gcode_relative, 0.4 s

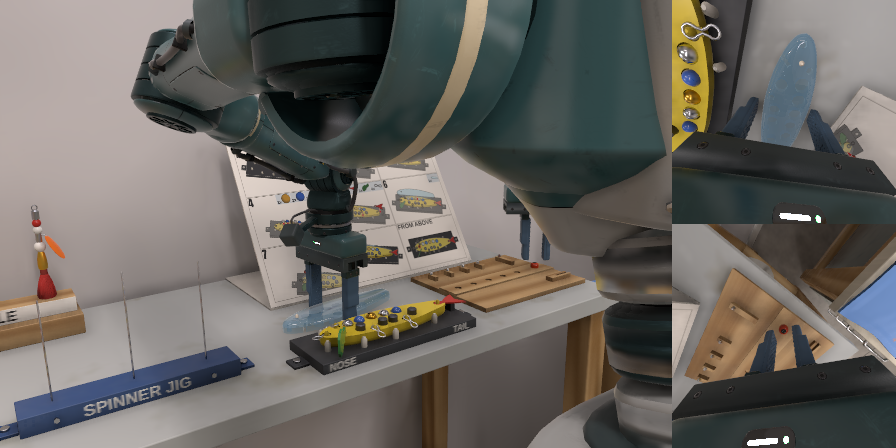R 451 -420 39, 0 0 -100, -64 -77 0, 23. L 491 -23 12, 0 1 -100, 99 14 0, 69. Base. Camera -233 405 341, 83 -50 -23, -52 -85 -3

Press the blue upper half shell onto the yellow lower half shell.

T2 G91 G1 X0.0 Y0.0 Z-0.5 A0.0 B0.0 C0.0 S49.9
